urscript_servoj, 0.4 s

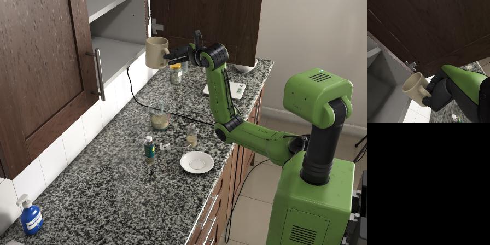R joints 66 31 110 -111 97, 600 -399 571, 93 10 -36, 4 -99 -15, 6, tips 16 33 124, 20 52 124, 4 56 125, -12 48 120. Torso joints 817. Camera 75 793 1202, 30 -76 -57, -93 -37 1
servoj([1.1456, 0.5456, 1.9122, -1.9356, 1.7009])
rq_move(239)
set_thumb([0.016, 0.033, 0.124])
set_index([0.020, 0.052, 0.124])
set_middle([0.004, 0.056, 0.125])
set_ring([-0.012, 0.048, 0.120])
set_torso([0.817])

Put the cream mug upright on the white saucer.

servoj([0.8462, 0.6031, 2.0723, -1.8903, 1.8703])
rq_move(255)
set_thumb([0.011, 0.053, 0.116])
set_index([0.020, 0.037, 0.118])
set_middle([0.004, 0.046, 0.120])
set_ring([-0.013, 0.053, 0.123])
